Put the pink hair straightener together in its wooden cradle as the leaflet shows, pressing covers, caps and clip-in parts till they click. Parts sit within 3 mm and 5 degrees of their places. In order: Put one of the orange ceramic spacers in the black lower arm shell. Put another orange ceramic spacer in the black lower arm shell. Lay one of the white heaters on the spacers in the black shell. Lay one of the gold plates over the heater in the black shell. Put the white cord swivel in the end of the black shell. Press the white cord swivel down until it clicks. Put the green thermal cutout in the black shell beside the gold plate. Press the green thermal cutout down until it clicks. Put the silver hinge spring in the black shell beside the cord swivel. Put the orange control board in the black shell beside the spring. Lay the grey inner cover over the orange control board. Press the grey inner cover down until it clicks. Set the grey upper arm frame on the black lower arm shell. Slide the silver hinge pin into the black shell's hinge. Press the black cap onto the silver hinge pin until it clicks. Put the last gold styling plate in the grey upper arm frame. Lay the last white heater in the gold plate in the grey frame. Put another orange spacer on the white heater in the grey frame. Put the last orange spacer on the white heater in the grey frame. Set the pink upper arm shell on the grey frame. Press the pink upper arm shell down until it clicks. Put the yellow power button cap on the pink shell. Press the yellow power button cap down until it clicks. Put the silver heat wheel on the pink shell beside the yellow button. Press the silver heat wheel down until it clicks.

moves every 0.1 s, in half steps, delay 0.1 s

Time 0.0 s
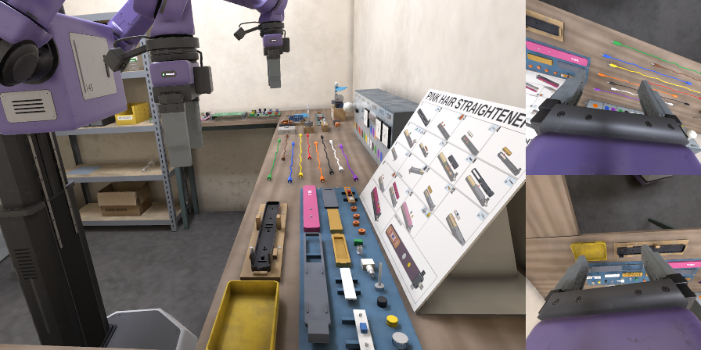C519 R471533373500600500498500600094e428435431 L508518496500600500498500600094e434441529

hold
L500500498
L498504492494498500500
L497510480486496501500
L496518466476494501500
L494522450464490502500
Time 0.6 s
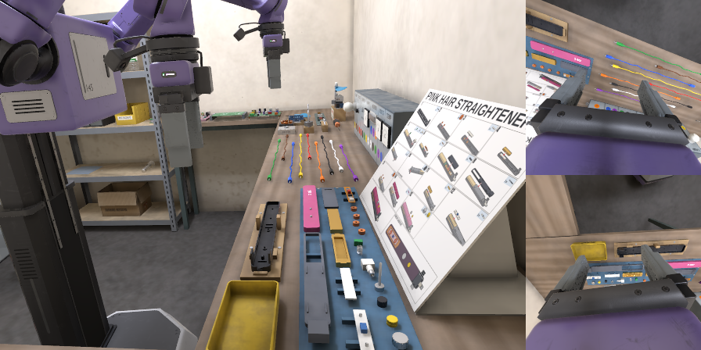C519 R471533373500600500498500600094e428435431 L508519494500600496496504600094e434442529

L493522434454486502500
L494518420444480503500
L498510410436472503500
L502498404428466503500
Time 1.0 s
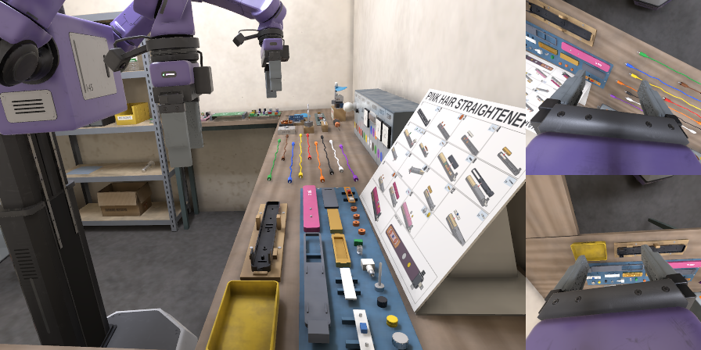C519 R471533373500600500498500600094e428435431 L507523483500595470488530595094e435443535

L510484406424456502500
L520468415422448504500
L529454429420440506500
L540444452421430510500
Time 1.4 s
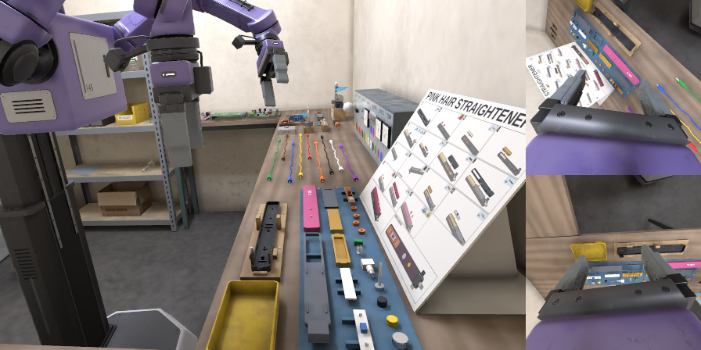C519 R471533373500600500498500600094e428435431 L509521468510575435466564569094e437447545

L551440480425422515500
L557444513431416521500
L558452545439412525500
L551468572446408532500
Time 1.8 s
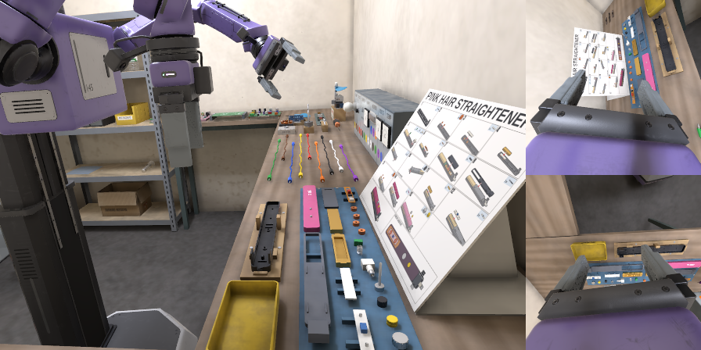C519 R471533373500600500498500600094e428435431 L517512465538546420441579517094e438453559

L537488598456408538500e476556595
L521510615464410546500e470558593
L498530626474414553500e464558588
L474546631481420557500e460556580
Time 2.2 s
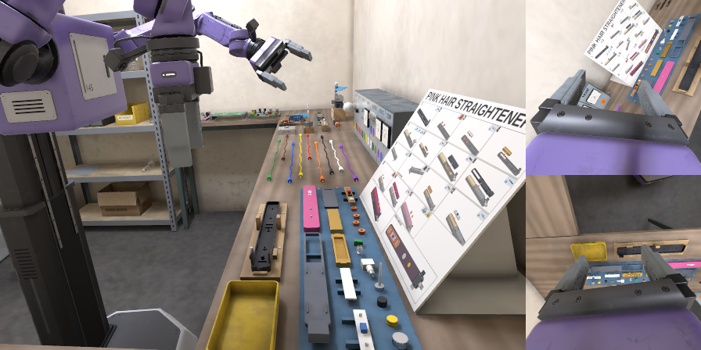C519 R471533373500600500498500600094e428435431 L523510480567539437430562464094e435462574

L450556630487428561500e454554576
L428562623493436564500e451548570
L409564614497444564500e449542562
L393562601499452564500e447538556
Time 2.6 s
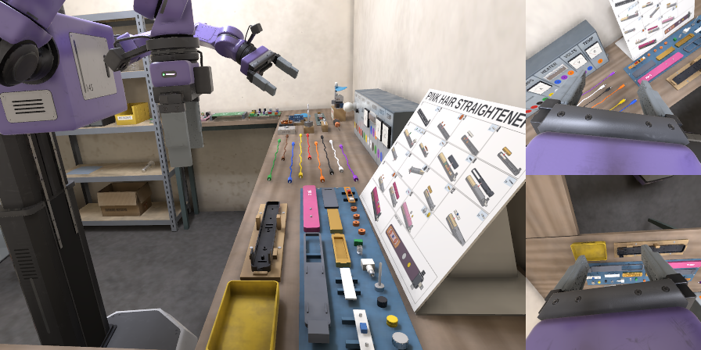C519 R471533373500600500498500600094e428435431 L514518501571560462435534432094e427471587

L386556589501460562500e450534548
L382548577503466558500e452528540
L385540565503472554500e456524532
L391532555504478548500e461524526
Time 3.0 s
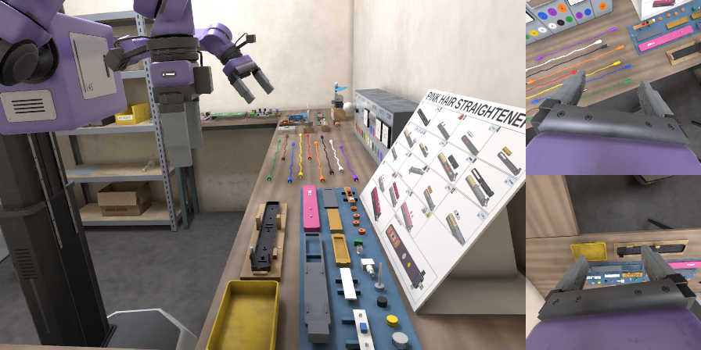C519 R471533373500600500498500600094e428435431 L496527516554581476444513418094e418477596

L404524544504484542500e465522524
L418516534504488534500e473516517
L437512525503490526500
L457508516503494518500
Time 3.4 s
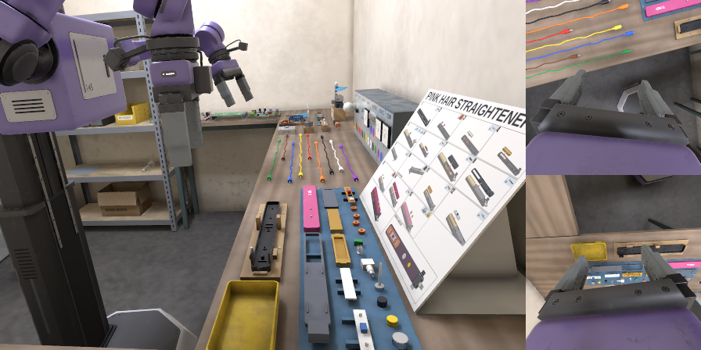C519 R471533373500600500498500600094e428435431 L480531523536592482450502413094e412481601

L478504509501496512500
hold
L498500502
hold
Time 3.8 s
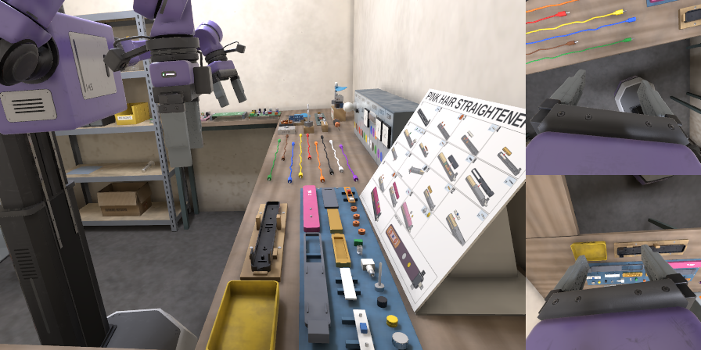C519 R471533373500600500498500600094e428435431 L476532525530594484452500412094e410481602

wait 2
R502502504502500500500
R507508514506502498500
R515516529514504495500
R524524545524508491500
R533530562533510488500e511506474
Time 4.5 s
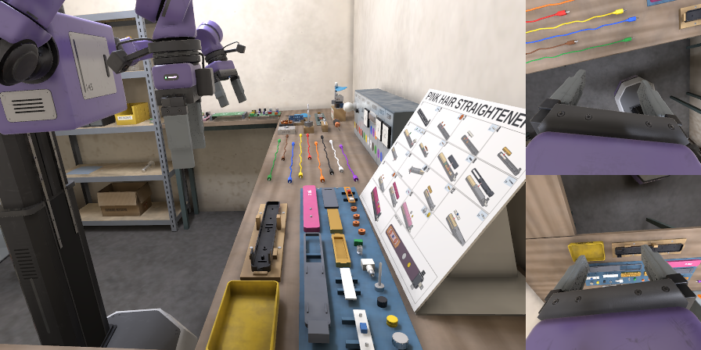C519 R472534375501600503499497600094e428435430 L476532525530594484452500412094e410481602

R544534580543514486500e515508469
R554534597551516482500e520510461
R565532611559520479500e520510451
R572524623567522475500e523512445
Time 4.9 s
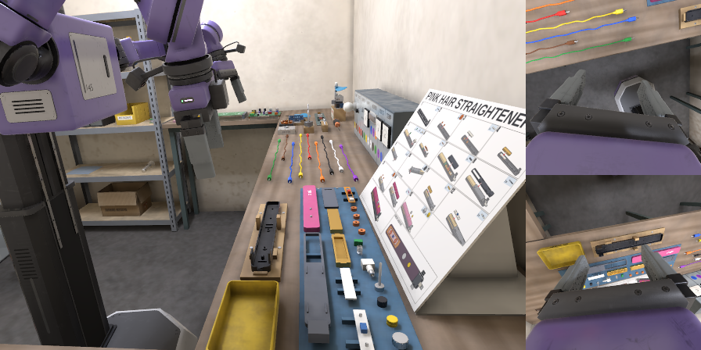C519 R478539387509597524505476597094e430436425 L476532525530594484452500412094e410481602

R578514634573526473500e523516439
R582504638579530470500e525520435
R584494640582534468500
R582486636582538468500
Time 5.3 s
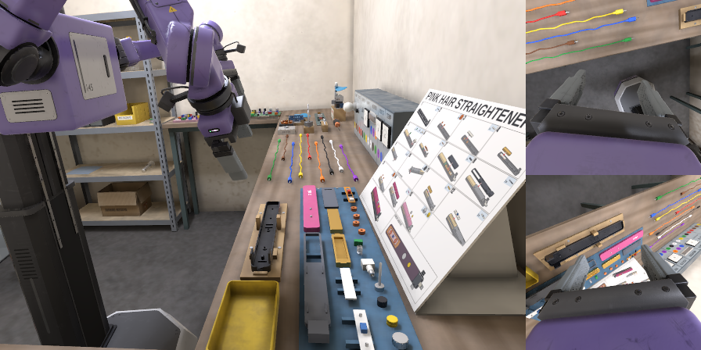C519 R490543408527578556511440579094e434438416 L476532525530594484452500412094e410481602

R578476628580544468500
R575468612577550470500e522538425
R572460589573560471500e518542421
R571456561571568477500e514546419
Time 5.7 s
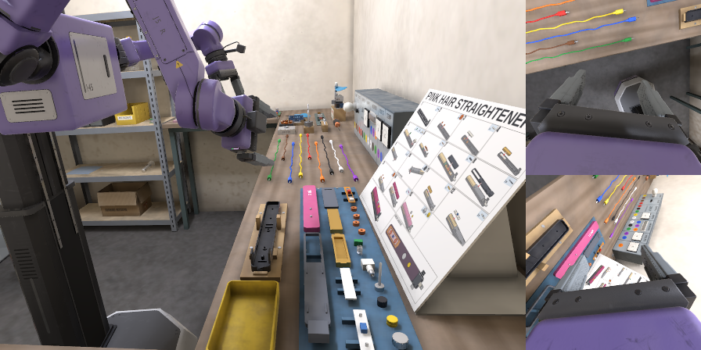C519 R503540430553541575511410542094e438444406 L476532525530594484452500412094e410481602

R567458533567576485500e512548420
R562464505562582495500e508550420
R551474480556586507500e502552420
R538488462551588516500e496552420
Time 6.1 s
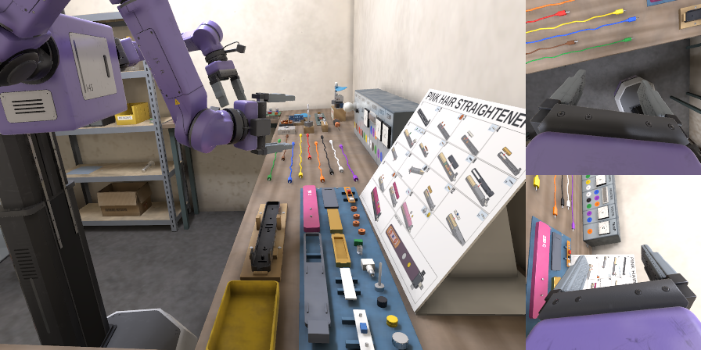C519 R515533438582508556510400500094e441451393 L476532525530594484452500412094e410481602

R522502449547586528500e492554424
R505516442544582538500e486554423
R487526443542576548500e481552427
R468536448539568556500e475550429
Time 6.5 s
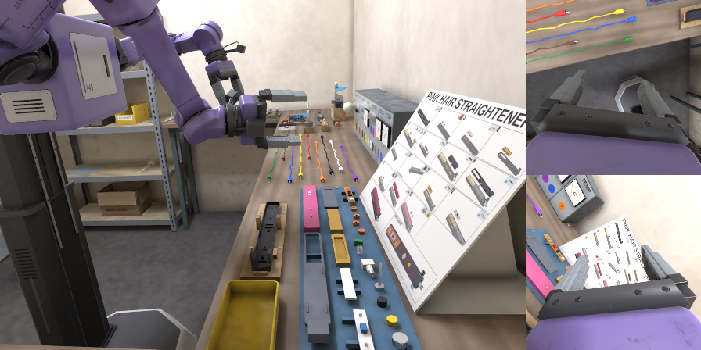C519 R520533431599510513514407467094e440460380 L476532525530594484452500412094e410481602

R452538458539558560500e471548433
R439538469539550564500e467548434
R429532481539540566500e465542442
R422524492539530564500e461540444
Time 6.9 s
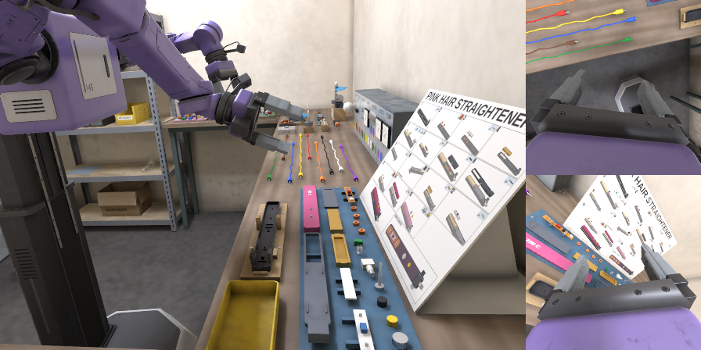C519 R514538423589542484525424440094e436468369 L476532525530594484452500412094e410481602

R418514504537522562500e458536446
R417504510537514558500e456534450
R419496516538508554500e458530458
R423486520536504548500e460528462
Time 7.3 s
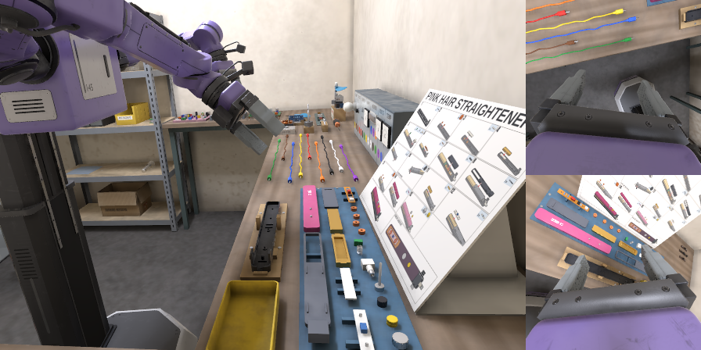C519 R501541423566573484537450422094e429474360 L476532525530594484452500412094e410481602

R427478523534500544500e462524466
R433474523532496538500e463518472
R441470521531494531500e465514476
R447472520527494525500e469512481
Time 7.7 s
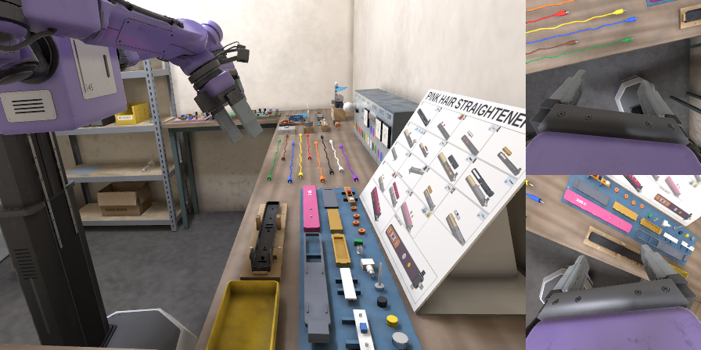C519 R488538426545589500546477414094e422479354 L476532525530594484452500412094e410481602

R455472516521494521500e475512483
R463476512517496517500e481512487
R474480509513496513500
R482488507510498508500
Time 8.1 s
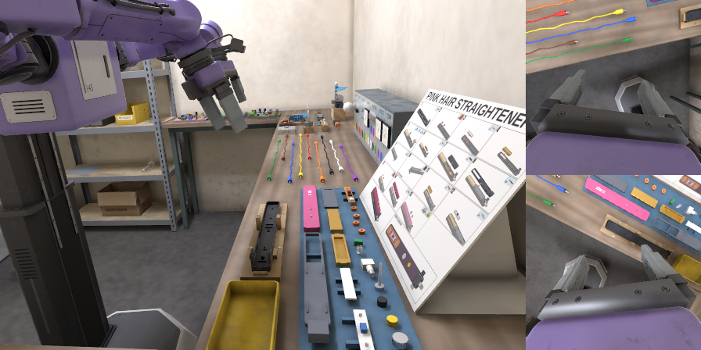C519 R481533429533593513551494414094e417481350 L476532525530594484452500412094e410481602

hold
R496498502
hold
hold
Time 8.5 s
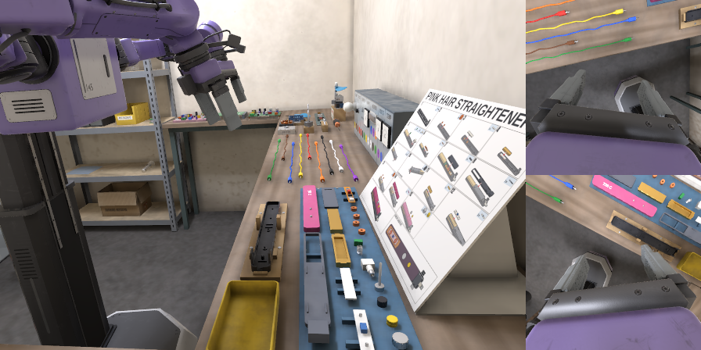C519 R478532430529594518552500414094e416481349 L476532525530594484452500412094e410481602

B500500499
B500500493
B500500482
B500500470
R498500496 L500500496 B500500460
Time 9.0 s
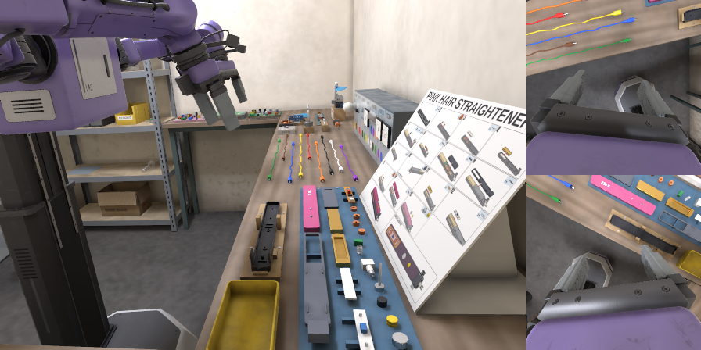C519 R477532427530594517550500413094e413481348 L477532522529594483450500413094e413481600

B500500450
L500500496 B500500442
B500500434
B500500429
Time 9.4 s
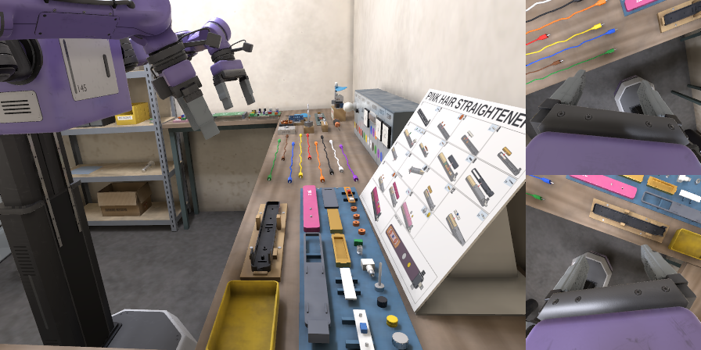C519 R469532411532594512537500407094e395481342 L483532505527594479439500421094e430481592

B500500424
R498500498 L500500498500502500500 B500500421
B500500420
B500500420
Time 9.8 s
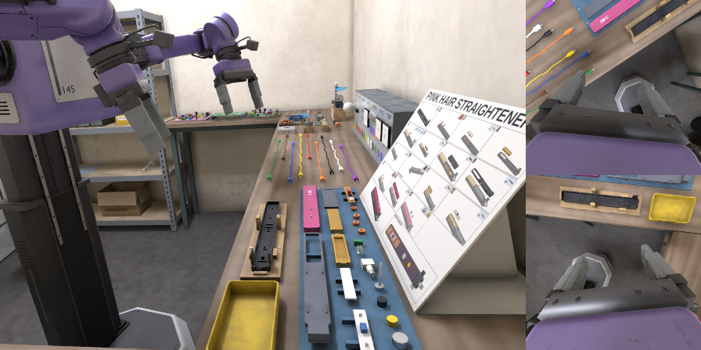C519 R453532389534594505516500401094e365481339 L487532478521594474423500437094e455481574

B500500422
B500500425
B500500431
B500500438
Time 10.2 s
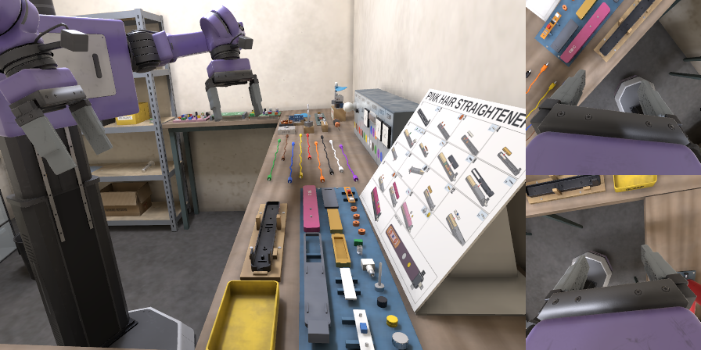C519 R430532371534594497492500400094e333481342 L484532449514594469410500457094e475481550

B500500445
R502500502 B500500454
L500498504 B500500464
B500500475
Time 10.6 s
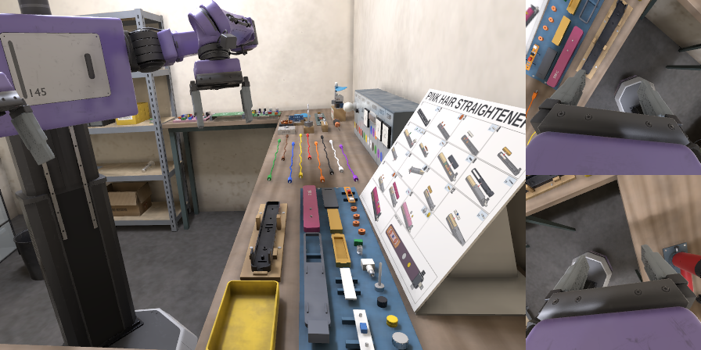C519 R412532361533594492476500403094e311481349 L478532429509594467404500473094e487481530

L502500504 B500500486
R504498502 L502500504500498500500 B502500496
B510500500
R504500500 B523500501
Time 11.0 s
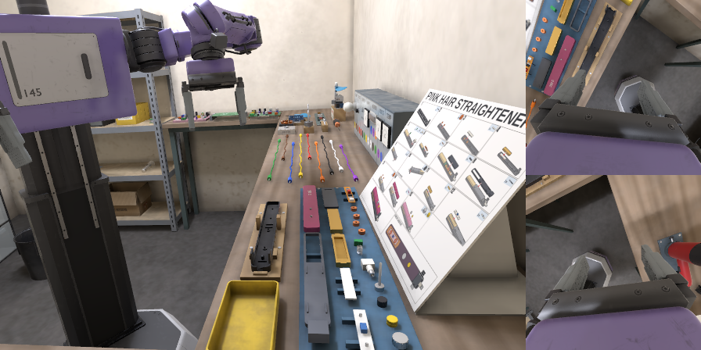C519 R406532358533594490471500404094e306481351 L476532424508594467403500477094e489481524

L504504494500500500500 B536500500
B546500500
B554500499
B561500499
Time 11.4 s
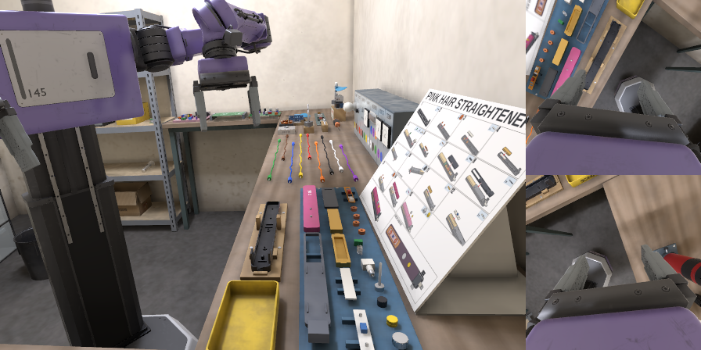C519 R416532349533594490471500404094e315481341 L485532414508594467403500477094e499481514

B565500499
B565500499
L502500498 B563500499
B559500499
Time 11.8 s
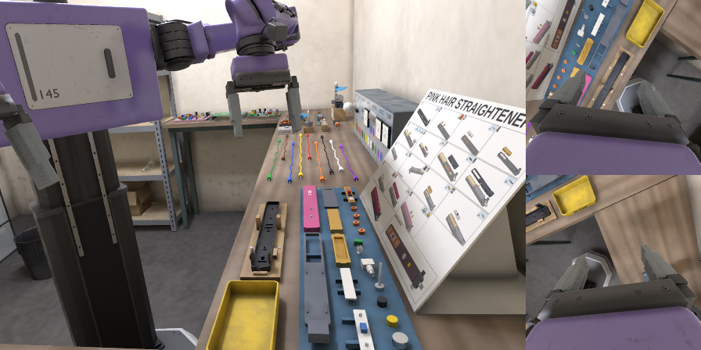C519 R435532329533594490471500404094e333481322 L504532394508594467403500477094e517481494

B553500499
B543500499
B532500499
B520500500
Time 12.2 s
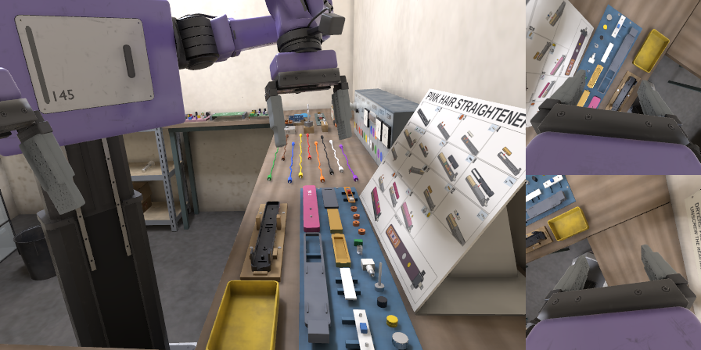C519 R450532312532594490471500404094e349481305 L520532376507594467403500477094e533481477

hold
B501500507
B499500518
L500498504 B500500532
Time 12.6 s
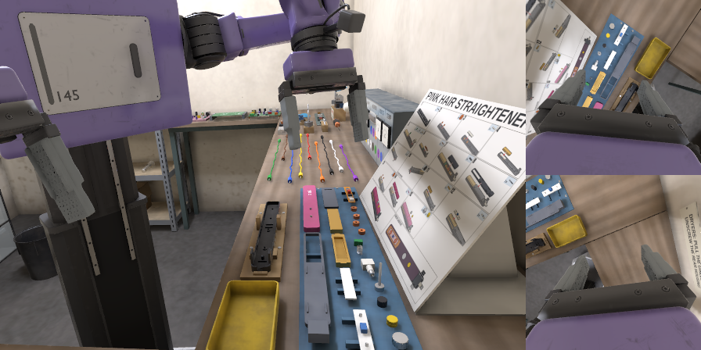C519 R454532308533594490471500404094e353481301 L523532373508594467403500477094e536481474

B500500544
R506502500 L506502502 B500500554
R504500502500498500500 B500500562
B500500568
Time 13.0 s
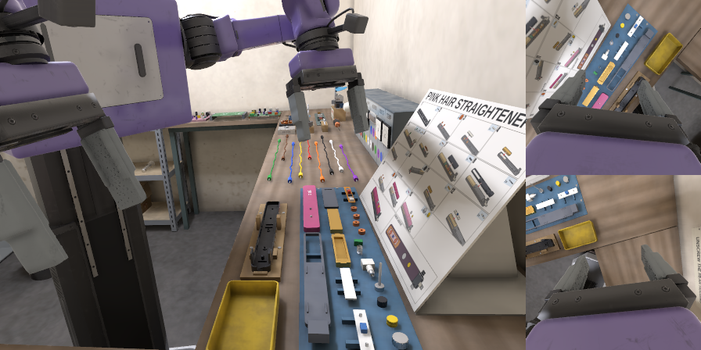C519 R468532314534594494483500402094e368481295 L528532387512594468406500465094e529481489

B500500574
B500500577
R502500500 B500500579
B500500578
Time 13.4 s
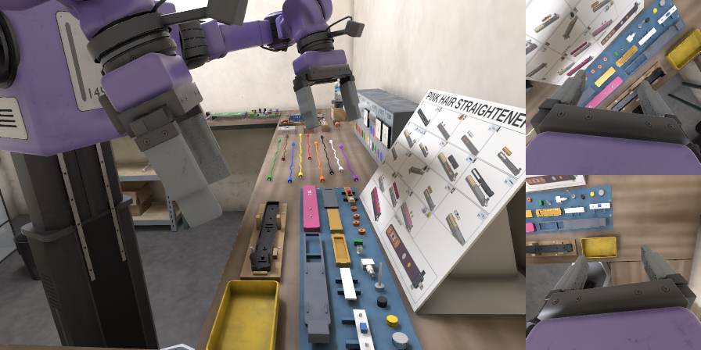C519 R490532330534594502505500400094e397481289 L533532414518594471416500446094e512481513

L498500502 B500500576
B500500571
B500500565
B500500556
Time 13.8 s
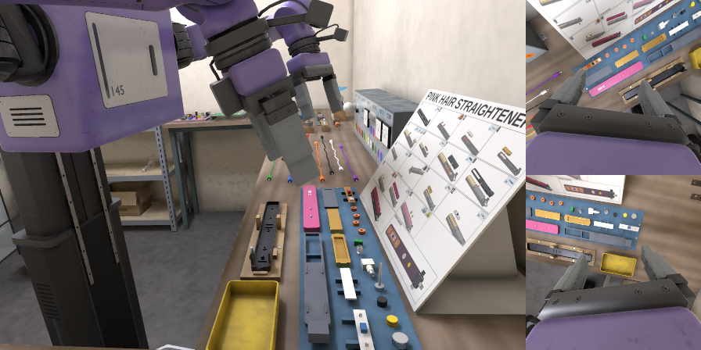C519 R511532353533594510530500404094e434481291 L532532445525594477432500427094e484481538

R498500498 L500500498 B500500547
B500500536
B500500524
R498500498 L500500496 B500500511
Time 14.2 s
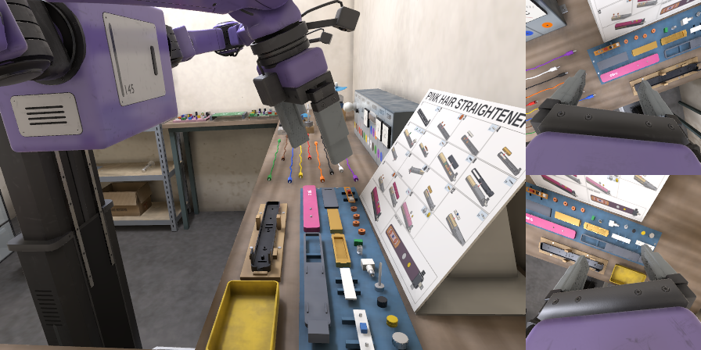C519 R519532365531594514541500409094e447481294 L528532460528594480441500419094e473481545

R498500496
hold
hold
hold
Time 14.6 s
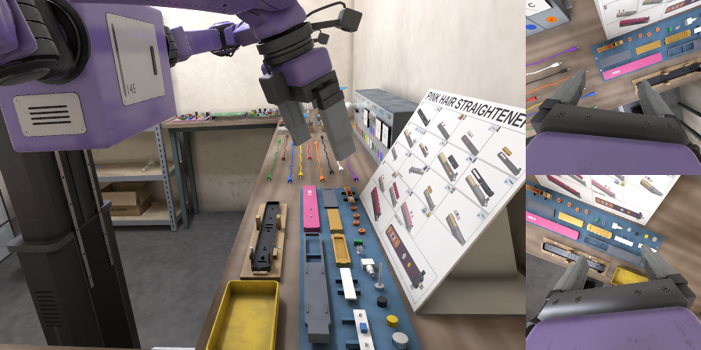C519 R520532367531594515543500410094e449481294 L528532462528594480443500418094e471481546

hold
R516514533500500498500 L502512534502490504500
R535530566502502496460 L507524568504478510500
R550546594502502496460 L511536603505474512500
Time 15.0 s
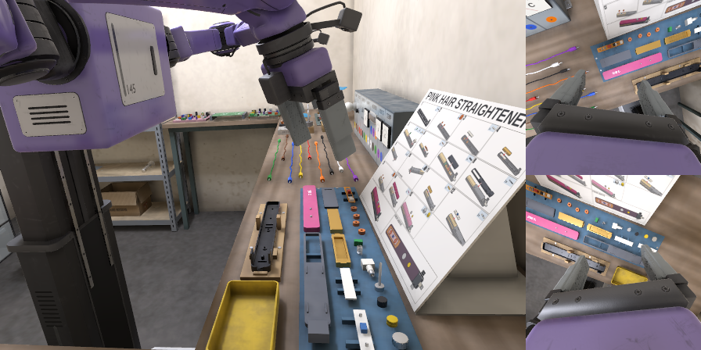C519 R520532368531594515543500410094e450481295 L528532462528594481443500418094e470481546

R557554609502502494460 L514544621505474512500
R559558615502500494472 L512552629506478510500
R557560613 L510556627506480510500
R557564611502500496500 L510560623506480510500
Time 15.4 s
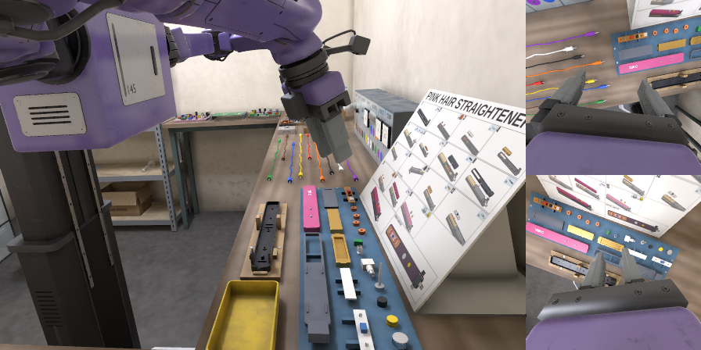C519 R529540384533593515542500409028e466481304 L530539480524596487456499410094e462484551

R557570607502502496500e586536592 L511566619506480510500
R555576607502502496500e578544596 L511572611506480510500
R553580605e566552595 L507576598506480508500e482512505
R551584598502500494500 L505572572506482508500e492508502
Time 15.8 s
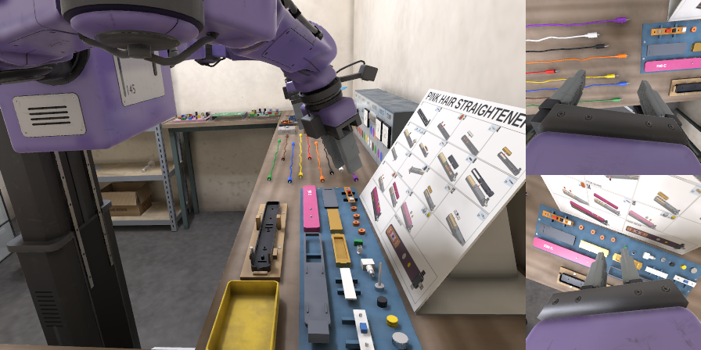C519 R538552402535592516541500409028e481486319 L532549500519598492466499406094e453488554

R548590590502500494500 L502562546504484506500e502506500
R541598576 L501542522e506504498
R531600562502502494500 L500522508502494502500e504502498
R520592541 Le502500500
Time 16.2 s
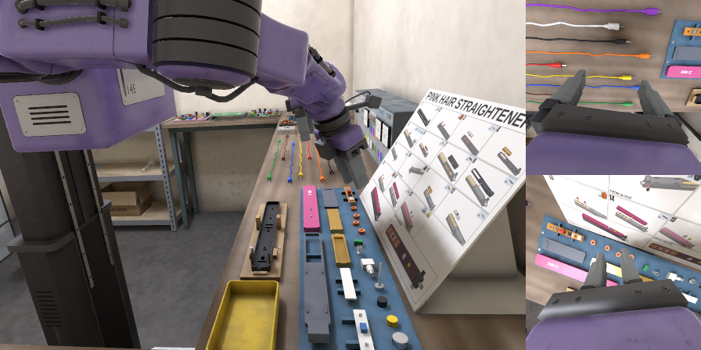C519 R546566417537592516541500409028e489496335 L532560510516599495475499403094e453489554

R511576523
R504548508
hold
R500508500
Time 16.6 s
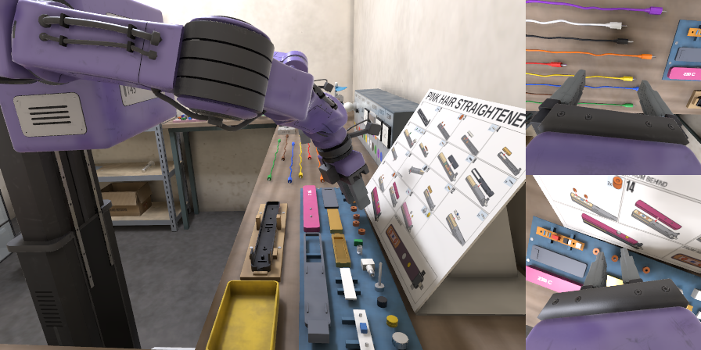C519 R548579422538591516540500408028e490504342 L532561510515599496476500403094e453489554

hold
hold
hold
R500506500
R502514500502498500500
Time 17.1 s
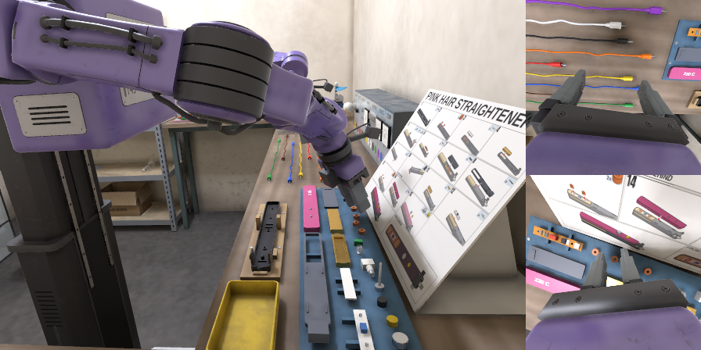C519 R548580422539591517540500408028e490504342 L532561510515599496476500403094e453489554

R500526500
R500530500
R500526500
R500518500
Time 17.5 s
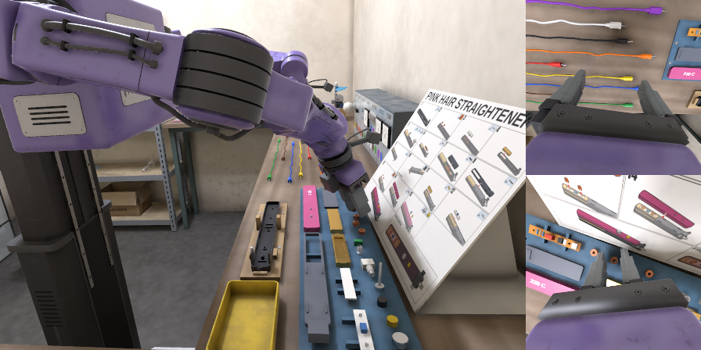C519 R549584422538591518541500409028e490506343 L532561510515599496476500403094e453489554

hold
hold
hold
R500500500500500500473
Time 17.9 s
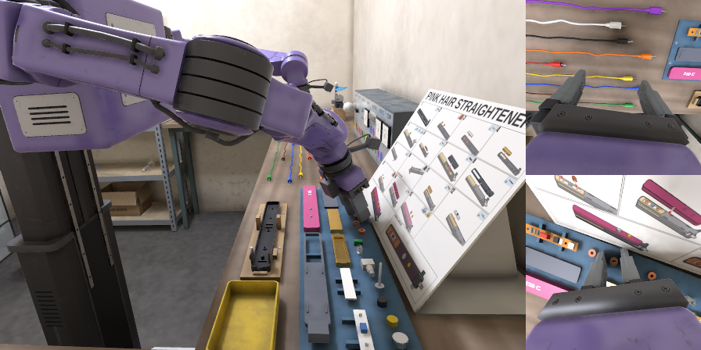C519 R549586422538591518541500409028e490507343 L532561510515599496476500403094e453489554

hold
hold
hold
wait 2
R480478499500512500500
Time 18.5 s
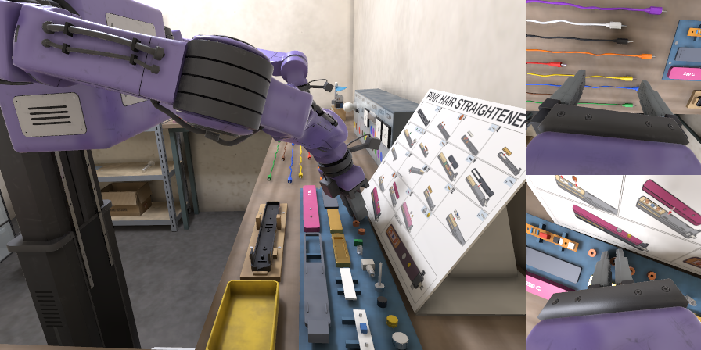C519 R549586422538591518541500409013e490507343 L532561510515599496476500403094e453489554

R458458498500524500500
R426448499500532500500
R398454501500534500500
R378464502500532500500
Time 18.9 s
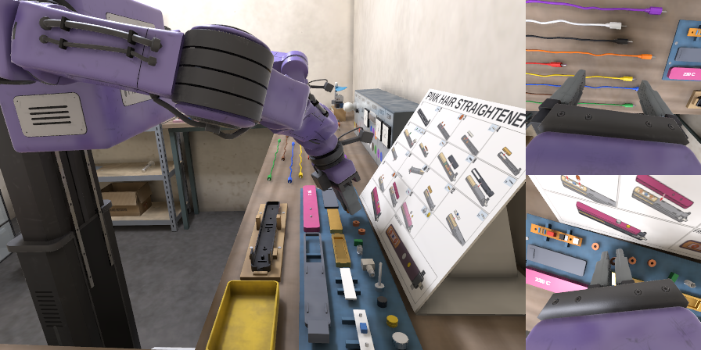C519 R543581422540591514532501405013e490504341 L532561510515599496476500403094e453489554

R368472502500532500500
R366480502500530500500
R366488500498532502500
R372496500498534502500
